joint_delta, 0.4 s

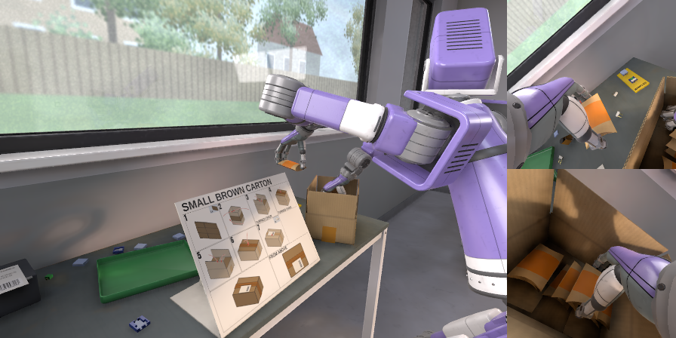R joints 123 33 -122 106 60 -38 53, 492 -42 78, -12 -5 -99, 78 62 -13, 84, tips 16 -2 125, 21 97 125, 4 98 125, -12 97 122. L joints 139 43 -108 113 66 -73 82, 551 136 267, 0 0 -100, -99 -13 0, 84, tips 15 1 125, 21 -98 125, 4 -99 125, -12 -99 122. Torso joints 407. Base. Camera -263 809 477, 83 -51 -22, -52 -85 2

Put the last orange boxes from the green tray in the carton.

R486499501494482503507485t500506500i499496501m500498500r500499500 L500500500500500500500485t500488501i499507501m500503500r500502500 B500500500
